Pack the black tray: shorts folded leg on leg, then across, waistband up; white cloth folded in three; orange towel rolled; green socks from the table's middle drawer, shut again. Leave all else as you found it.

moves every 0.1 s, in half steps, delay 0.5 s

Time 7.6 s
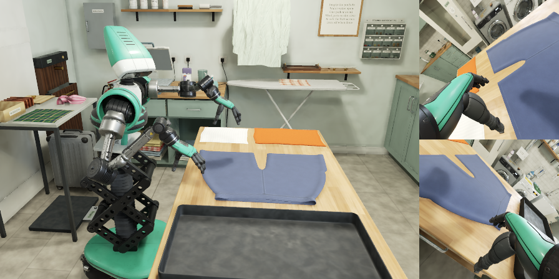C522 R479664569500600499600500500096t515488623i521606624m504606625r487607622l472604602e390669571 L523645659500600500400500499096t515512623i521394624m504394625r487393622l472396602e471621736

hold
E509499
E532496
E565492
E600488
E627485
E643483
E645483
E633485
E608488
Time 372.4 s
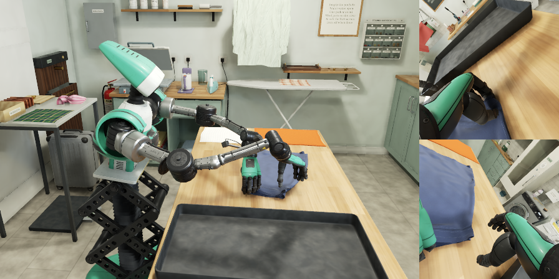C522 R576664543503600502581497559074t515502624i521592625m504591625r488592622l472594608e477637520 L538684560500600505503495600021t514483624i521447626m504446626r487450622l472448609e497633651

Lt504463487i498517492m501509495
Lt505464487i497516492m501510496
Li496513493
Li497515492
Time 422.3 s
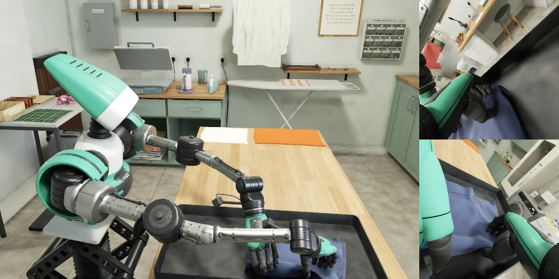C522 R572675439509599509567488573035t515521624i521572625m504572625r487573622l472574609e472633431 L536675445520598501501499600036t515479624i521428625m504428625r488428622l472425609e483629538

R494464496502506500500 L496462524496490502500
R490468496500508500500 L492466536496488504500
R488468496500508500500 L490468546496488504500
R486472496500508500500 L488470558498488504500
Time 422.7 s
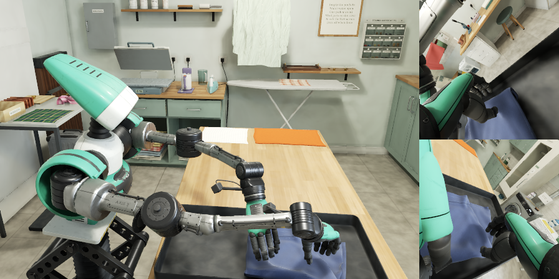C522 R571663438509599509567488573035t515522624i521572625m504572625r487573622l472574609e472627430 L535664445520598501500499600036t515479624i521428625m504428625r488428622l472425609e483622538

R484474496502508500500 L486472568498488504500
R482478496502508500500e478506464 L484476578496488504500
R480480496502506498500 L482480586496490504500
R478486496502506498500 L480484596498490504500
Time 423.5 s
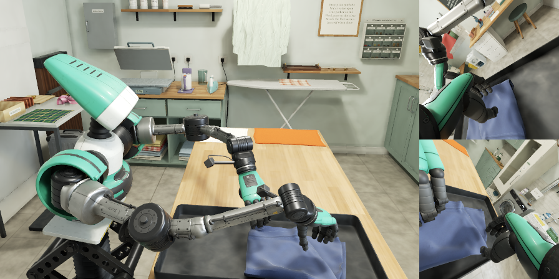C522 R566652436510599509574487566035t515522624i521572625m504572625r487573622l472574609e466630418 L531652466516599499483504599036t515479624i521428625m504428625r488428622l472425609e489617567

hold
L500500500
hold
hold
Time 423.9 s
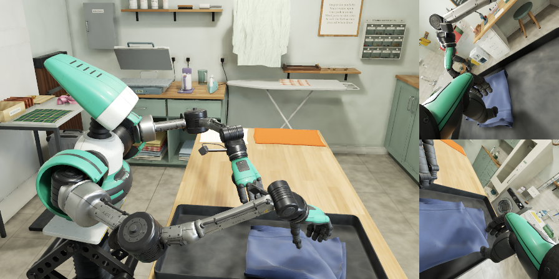C522 R562650436511599508577486563035t515522624i521572625m504572625r487573622l472574609e462632413 L527650483515599498477506597035t515479624i521428625m504428625r488428622l472425609e487617585

hold
hold
B500502500
B499505500
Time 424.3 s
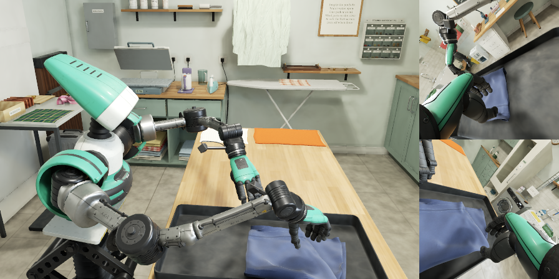C522 R562650435511599509577486562035t515522624i521572625m504572625r487573622l472574609e461632412 L527650485513599498476505597035t515479624i521428625m504428625r488428622l472425609e487617587

B498510500
B498515500
B497520500
B497524500
B496528500
B496532499
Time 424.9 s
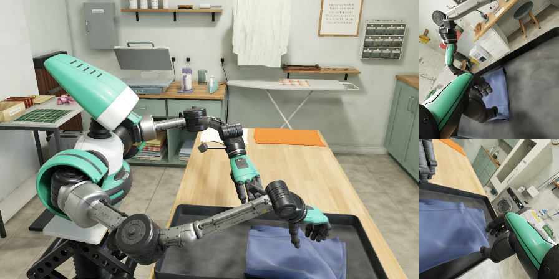C522 R562650436511599509577486562035t515522624i521572625m504572625r487573622l472574609e461632414 L527650486513599498476505597035t515479624i521428625m504428625r488428622l472425609e487617588

B494537499
B494541500
B494544500
B493547500
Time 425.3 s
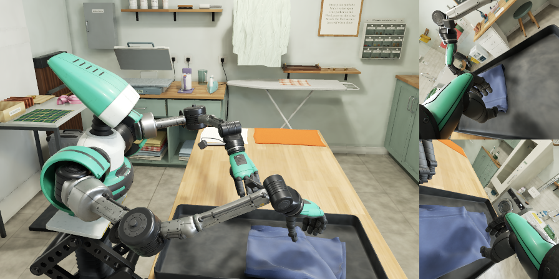C522 R561650445511599509577486563035t515522624i521572625m504572625r487573622l472574609e461632424 L527650494514599498476505597035t515479624i521428625m504428625r488428622l472425609e486617598

B492551500
B492554500
B492557499
B492560500
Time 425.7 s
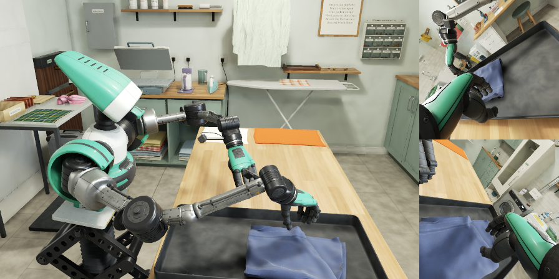C522 R561650460511599509577486562035t515522624i521572625m504572625r487573622l472574609e460632440 L526650510514599498476505597035t515479624i521428625m504428625r488428622l472425609e486617614

B491563500
B491565500
B490566499
B491568500
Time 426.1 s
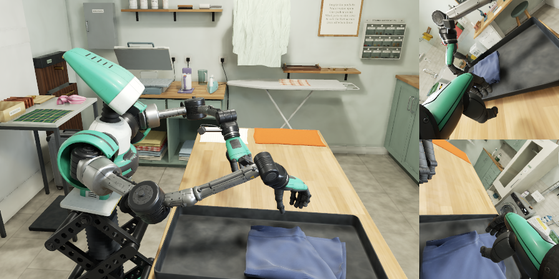C522 R560650481511599509577486562035t515522624i521572625m504572625r487573622l472574609e459632461 L525650531514599498476505597035t515479624i521428625m504428625r488428622l472425609e485617636

B490569500
B490570500
B490571499
B490572499
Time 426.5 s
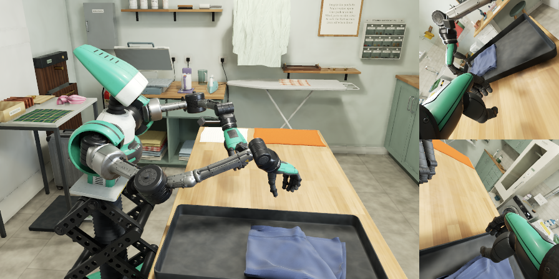C522 R559650507511599509577486562035t515522624i521572625m504572625r487573622l472574609e458632488 L524650557514599498476505597035t515479624i521428625m504428625r488428622l472425609e484617662

B489572500
B489572500
B490571500
B490570499
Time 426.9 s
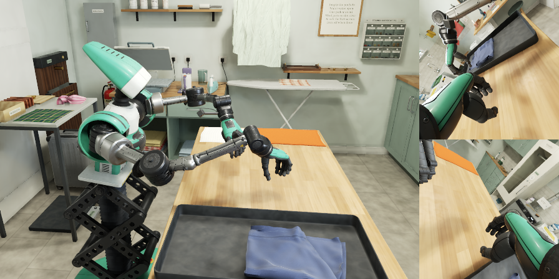C522 R558650536511599509577486562035t515522624i521572625m504572625r487573622l472574609e457632516 L523650585514599498476505597035t515479624i521428625m504428625r488428622l472425609e483617690

B490570500
B490569500
B491567500
B491565499
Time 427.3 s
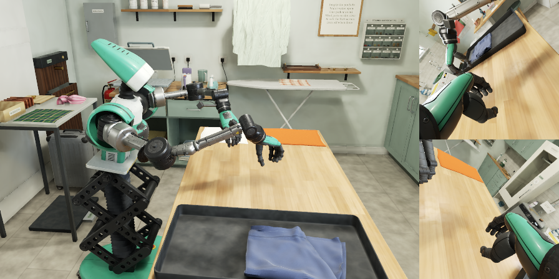C522 R557650561511599509577486562035t515522624i521572625m504572625r487573622l472574609e456632539 L522650611514599498476505597035t515479624i521428625m504428625r488428622l472425609e482617713

B491563499
B491560500
B492558500
B492555500
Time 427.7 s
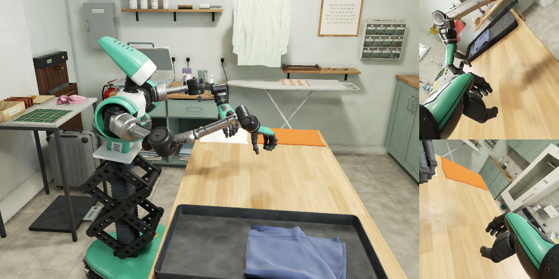C522 R555650593511599508577486562035t515522624i521572625m504572625r487573622l472574609e455632574 L521650643514599498476505597035t515479624i521428625m504428625r488428622l472425609e481617748

L500500500 B492552500
B493548500
B494545500
B494542500
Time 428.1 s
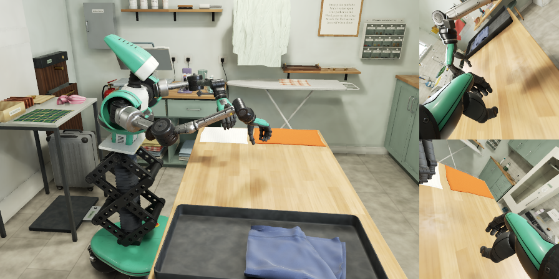C522 R555650619511599508577486562035t515522624i521572625m504572625r487573622l472574609e454632599 L520650668514599498477505597035t515479624i521428625m504428625r488428622l472425609e480617773

B494538500
B495534499
B496529500
B497525500
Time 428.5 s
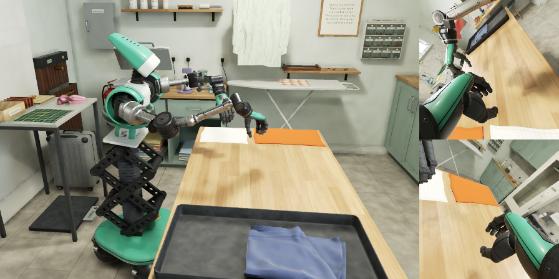C522 R554650640511599508577486562035t515522624i521572625m504572625r487573622l472574609e453632619 L519650689514599498477505597035t515479624i521428625m504428625r488428622l472425609e480617793

B497521500
B498517499
B498512500
B499507500
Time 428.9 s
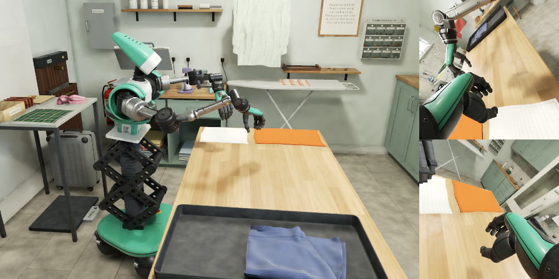C522 R553650655511599508577486562035t515522624i521572625m504572625r487573622l472574609e452632633 L519650704514599498477505597035t515479624i521428625m504428625r488428622l472425609e479617807

hold
hold
hold
hold
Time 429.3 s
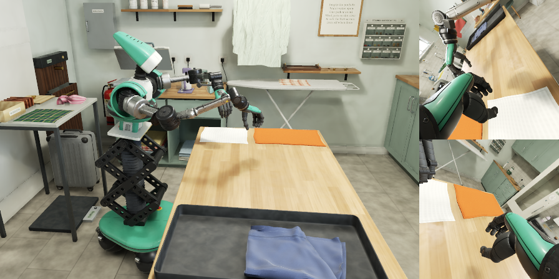C522 R553650663511599508577486562035t515522624i521572625m504572625r487573622l472574609e452632641 L519650712514599498477505597035t515479624i521428625m504428625r488428622l472425609e479617815

hold
R500500510500502500500 L506500518500494502500
R500502520498506502500 L514502534500488504500
R502506532498508504500 L525506554498480504500
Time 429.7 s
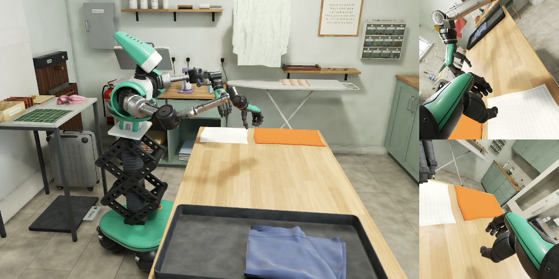C522 R553650664511599509577486562035t515522624i521572625m504572625r487573622l472574609e452632641 L518650713514599498477505597035t515479624i521428625m504428625r488428622l472425609e479617815

R502508542498510504500 L531508564498476506500
R500514544496512504500 L537512568500474508500
R500516544496512504500 L539514564500472508500
R500518542498512504500 L539518558500472506500e486500532
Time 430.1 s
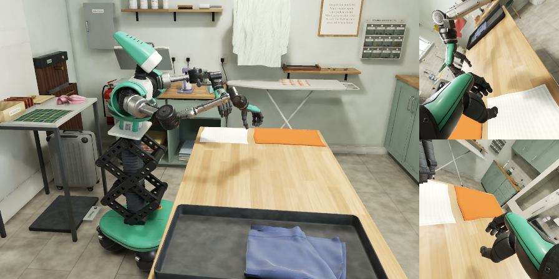C522 R553650665511599508578486561035t515522624i521572625m504572625r487573622l472574609e452633641 L519651715513599499474505597035t515479624i521428625m504428625r488428622l472425609e478618818

R500520542498512504500 L539520556500472506500
R500520542496512504500 L541522550500474506500
R500522544496512504500 L543522546498474508500
R498524544498512506500 L542524542498472508500
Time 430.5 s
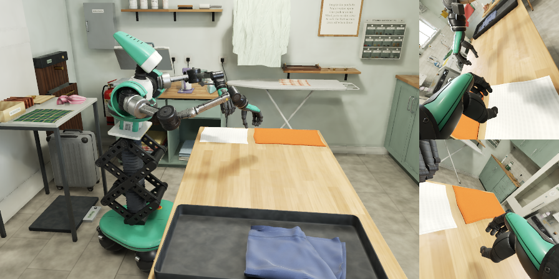C522 R553652673508600505583490555035t515522624i521572625m504572625r487573622l472574609e453634643 L526653728508600499459504591035t515479624i521428625m504428625r488428622l472425609e476619825

R498526542498512506500 L542526536500472506500
R498526542498514506500 L542528530502474504500
R498530540496516504500 L544530526502474504500
R496536542496516506500 L546534524502472502500
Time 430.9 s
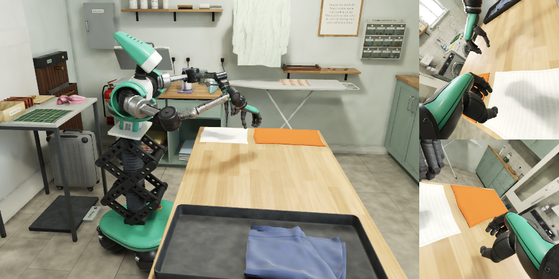C522 R553657681506600503587494548035t515522624i521572625m504572625r487573622l472574609e454635645 L534657738504600500442502581035t515479624i521428625m504428625r488428622l472425609e474620829

R496540542498516506500e508506516 L546540523502472502500e508502482
R496542542498516506500 L548542519504472502500
R496542540498516506500 L548542513504474502500
R494538532498514506500 L540538508502478502500
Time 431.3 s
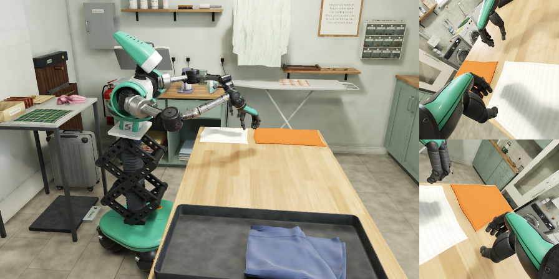C522 R553662690502600501592498540035t515522624i521572625m504572625r487573622l472574609e456637648 L542662746499600500427499569035t515479624i521428625m504428625r488428622l472425609e475622829

R496526522498510504500 L530528506502484500500
R498512512 L514512502500492500500
hold
L498498500
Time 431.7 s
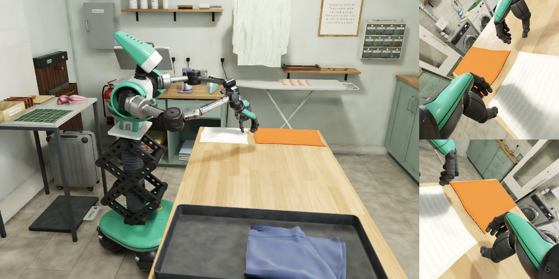C522 R552670698497600499596503529035t515522624i521572625m504572625r487573622l472574609e458639652 L552670750496600502415496553035t515479624i521428625m504428625r488428622l472425609e477623824

hold
hold
R498506500 L498508500
R496514500 L496516500
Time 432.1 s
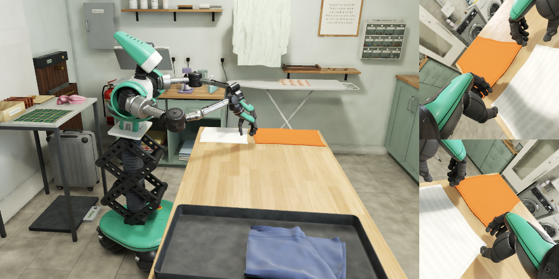C522 R552675702495600499597506523035t515522624i521572625m504572625r487573622l472574609e459640654 L557675751495600502411495545035t515479624i521428625m504428625r488428622l472425609e478624821

R494526502 L492524500
R494530502 L492528498
R494534502 L490532498
R494532502 L490534500
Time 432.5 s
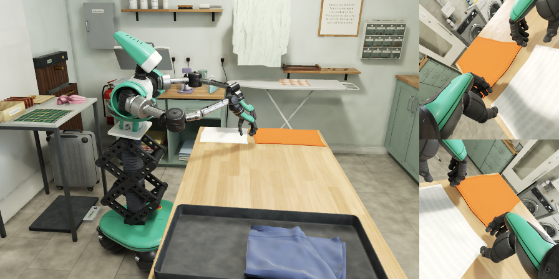C522 R552675702495600499597505523035t515522624i521572625m504572625r487573622l472574609e459640654 L557675751495600502411495545035t515479624i521428625m504428625r488428622l472425609e478624821

R494528502 L492526500
R496518502 L496518500
L496510500
hold
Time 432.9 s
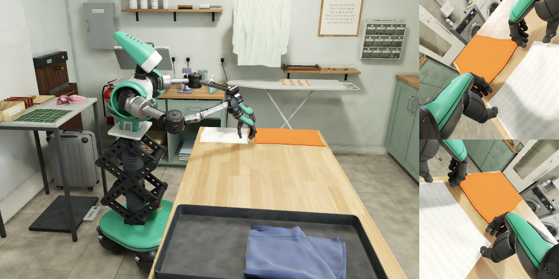C522 R551681703495600499597505523035t515522624i521572625m504572625r487573622l472574609e458643653 L556682751495600502411495545035t515479624i521428625m504428625r488428622l472425609e477627822

R498508500
hold
Li501501501
Rt500505500i500495500m500495500r500495500l500494500 Lt500495500i500503501m500504500r500505500l500505500
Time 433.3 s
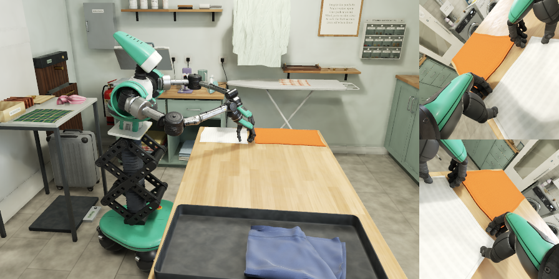C522 R550685703496600499597505523035t515522624i521572625m504572625r487573622l472574609e457645653 L555685751496600502411496545036t515479624i521428625m504428625r488428622l472425609e477629822

R498508500 L498508502i500504500
R496508500t500505500m500495500r500494500 L496510502t500495500i500505500m500505500r500505500l500505500
R492508498t500504500i500494500m500495500r500494500l500495500 L494510504t500496500i500506500m500505500r500505500l500505500
R492508498t500504500m500495500r500494500l500495500 L492510504t500496500m500505500r500505500l500505500
R492508496t500504500i500494500m500495500r500494500l500495500 L490510504t500496500i500506500m500505500r500505500l500505500
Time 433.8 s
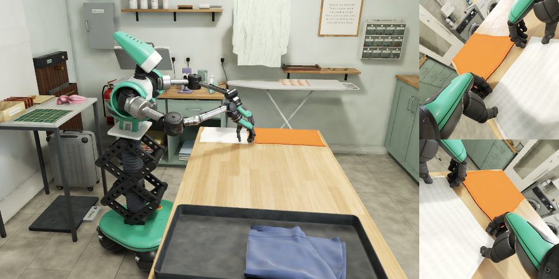C522 R550685703496600499597504523034t515523624i521572625m504571625r487572622l472573609e457645653 L555685751496600501411496544034t515478624i521428625m504429625r488429622l472426609e477629823

R492508496t500504500i500493500m500495500r500494500l500496500 L492510504t500496500i500507500m500505500r500505500l501505500
R492508496t500504500i500493499m500495500r500494500l500496500 L492510504t500496500i500507500m500505500r500505500l501505500
R492508498t500504500i500492499m500495500r500494500l500496500 L492510504t500496500i500507499m500505500r500505500l500505500
R492508498t500504500i500492499m500495500r500494500l500496500 L492510504t500496500i500508499m500505500r500505500l500505500
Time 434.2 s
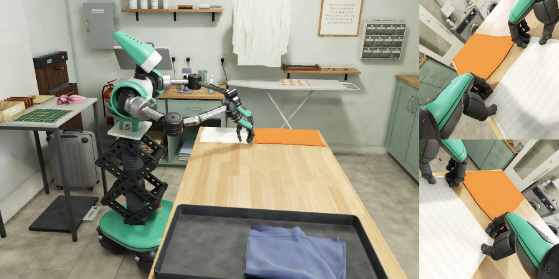C522 R549685703496600499597504523023t515529624i521569626m504564625r487564622l472565609e457645652 L554685751496600501411496545023t515472624i521432626m504436625r488436622l472433609e477629824

R494508498t500504500m500495500r500494500l500496500 L494510506t500496500m500505500r500505500l500505500
R494508496t500505500i500495500m500495500r500494500l500496500 L494508506t500496500i500505500m500505500r500506500l500505500
Rt500505500i500495500m500495500r500494499l500496500 Lt500495500i500506500m500505500r500506500l500505500
Rt499505500i500495500m500495500l501495500 Lt499495500i500506500m500505500r500506500l500505500
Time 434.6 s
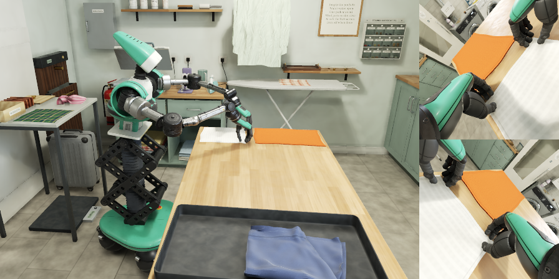C522 R548685703496600499597504523012t515533624i521562625m504558625r487556622l472560609e456645651 L553685751496600501411496545012t515467624i521438626m504442625r488442622l473440609e476629825

Rt499505500i500493500m500495500l501495500 Lt499495500i500507500m500506500l500505500
Rt500506500i500493499l500495500 Lt499494500i500507499
Rt500506500i500492498l500497500 Lt499493499i500507498m500504499
Rt500505499i500496499 Lt499493499m500503499
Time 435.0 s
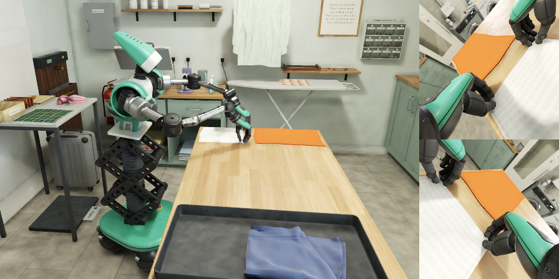C522 R547685703496600499597504523001t516538625i521557626m504552625r487549622l472555609e456646650 L552685752496600501411496545002t516462625i521443626m504447626r487449622l472446609e476629826

Rt501514494i499491497m501495498 Lt500486495i499508497m500505498
Rt503528488i498483493m501492496 Lt502475488i498515494m501508496
Rt504536482i497479490m501489494 Lt504466481i497520490m501511494
Lt504468483
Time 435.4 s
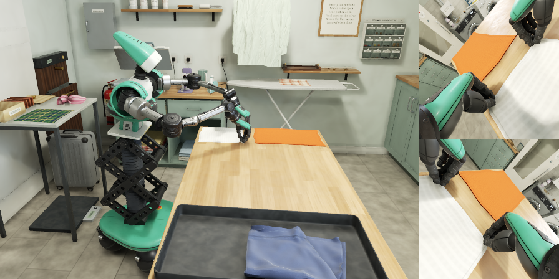C522 R547685702496600499597504523000t515542626i521552626m504548626r487547621l472549609e456646650 L551685752496600501411496545000t516459626i521450626m504451626r487453622l472451609e476629825

Li494517492
Rt505531484 L500508500i495520491
hold
hold
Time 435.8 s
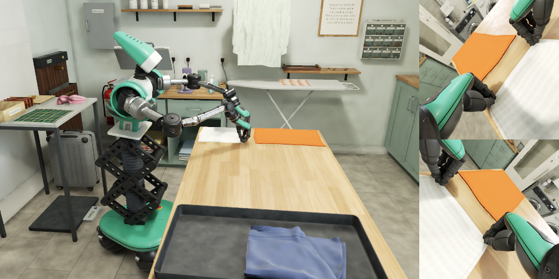C522 R547685703495600499597505523000t514546625i521550626m504547626r487547621l472549609e456646651 L551685752496600502411495545000t515454624i524452625m505453625r487453622l472451609e476629826

R498504498 L498504500e500492500
R496498498 L496498502
R494488500 L494490502
R492478500 L492480502
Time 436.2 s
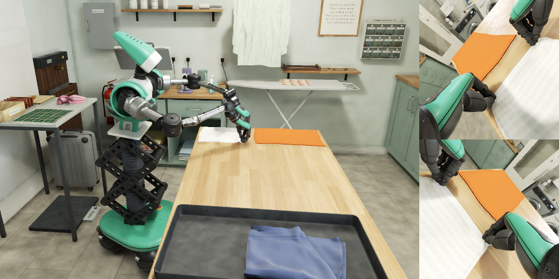C522 R547685702496600499597505523000t514548624i523550626m504547625r487547621l472549609e456646650 L551685752496600502411495545000t516454624i523450626m507453626r487453622l472451609e476629826

R490472502 L490472500
R488472502 L488470500
R490476502 L490476500
R494482502 L494482500
R498492500t501495501i498500500m500504500r500504500l500504500
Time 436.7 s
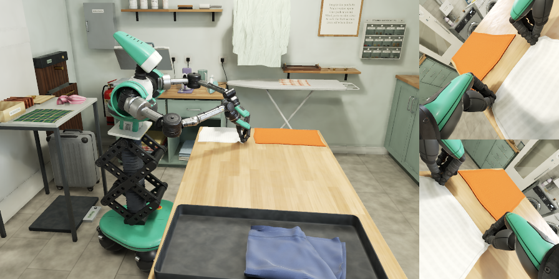C522 R546684702495600498597505523000t514548624i523550626m504547625r487547621l472549609e455645650 L551684752495600502411495545000t516454624i523450626m507453626r487453622l472451609e476627826

Rt500495500i499501500m499504500 L500496500
Rt500495500
Ri500499500
R498498500t500501499i501500500
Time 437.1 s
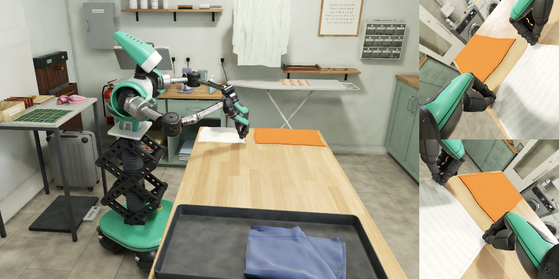C522 R544678703495600498597505523000t514548624i523550626m504547625r487547621l472549609e455643649 L549679752495600502411495545000t516454624i523450626m507453626r487453622l472451609e475625828

hold
Rt501503499
R500500500m500499500
Ri500501500
